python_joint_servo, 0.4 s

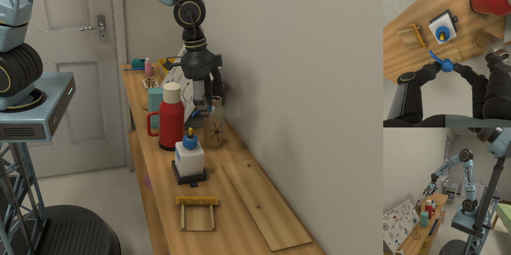R joints 15 13 6 119 -4 35 -77, 636 -100 262, 21 -5 -98, 31 95 2, 25, tips 0 -26 175, 30 96 176, 0 23 178, -30 94 176. Torso joints 495. Base. Camera 500 -932 714, 10 84 -53, 100 -9 4
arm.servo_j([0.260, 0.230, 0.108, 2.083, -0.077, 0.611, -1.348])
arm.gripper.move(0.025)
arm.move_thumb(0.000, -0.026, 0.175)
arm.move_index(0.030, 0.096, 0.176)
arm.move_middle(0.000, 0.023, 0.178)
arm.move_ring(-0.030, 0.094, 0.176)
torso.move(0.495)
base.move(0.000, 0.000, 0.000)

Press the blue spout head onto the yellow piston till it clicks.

arm.servo_j([0.171, 0.218, 0.024, 2.178, -0.156, 0.553, -0.990])
arm.gripper.move(0.010)
arm.move_thumb(0.000, -0.008, 0.169)
arm.move_index(0.030, 0.095, 0.176)
arm.move_middle(0.000, -0.006, 0.166)
